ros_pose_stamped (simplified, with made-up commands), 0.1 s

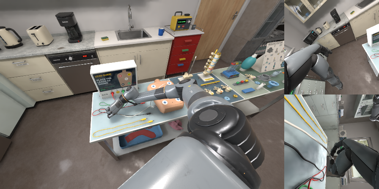R 562 -82 55, 52 53 -67, -56 80 20, 0, tips 16 35 107, 25 57 109, 6 46 62, -14 43 56. L 521 294 599, 0 0 -100, -100 0 0, 96, tips 17 13 122, 29 -106 123, 6 -107 125, -18 -107 121. Base. Head -36 47. Camera 114 -47 661, 55 -40 -74, -59 -81 0
right_pose: {position: {x: 0.5621, y: -0.0823, z: 0.0550}, orientation: {x: -0.236, y: 0.883, z: 0.207, w: 0.349}}
right_gripper: {position: 0.0004}
right_thumb: {thumb_x: 0.0163, thumb_y: 0.0346, thumb_z: 0.1068}
right_index: {index_x: 0.0249, index_y: 0.0575, index_z: 0.1091}
right_middle: {middle_x: 0.0056, middle_y: 0.0455, middle_z: 0.0623}
right_ring: {ring_x: -0.0136, ring_y: 0.0432, ring_z: 0.0557}
left_pose: {position: {x: 0.5206, y: 0.2937, z: 0.5988}, orientation: {x: 0.707, y: -0.707, z: 0.000, w: 0.000}}
left_gripper: {position: 0.0960}
left_thumb: {thumb_x: 0.0169, thumb_y: 0.0127, thumb_z: 0.1219}
left_index: {index_x: 0.0291, index_y: -0.1060, index_z: 0.1235}
left_middle: {middle_x: 0.0056, middle_y: -0.1069, middle_z: 0.1246}
left_ring: {ring_x: -0.0180, ring_y: -0.1070, ring_z: 0.1210}
base: {forward: 0.0000, left: 0.0000, turn_left: 0.000}
head: {pan: -0.625, tilt: 0.828}

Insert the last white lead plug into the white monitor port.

right_pose: {position: {x: 0.5751, y: -0.1217, z: 0.0674}, orientation: {x: -0.161, y: 0.897, z: 0.185, w: 0.367}}
right_gripper: {position: 0.0000}
right_thumb: {thumb_x: 0.0190, thumb_y: 0.0440, thumb_z: 0.1026}
right_index: {index_x: 0.0239, index_y: 0.0475, index_z: 0.1021}
right_middle: {middle_x: 0.0056, middle_y: 0.0454, middle_z: 0.0625}
right_ring: {ring_x: -0.0134, ring_y: 0.0428, ring_z: 0.0558}
left_pose: {position: {x: 0.5214, y: 0.2942, z: 0.5982}, orientation: {x: 0.707, y: -0.707, z: 0.000, w: 0.000}}
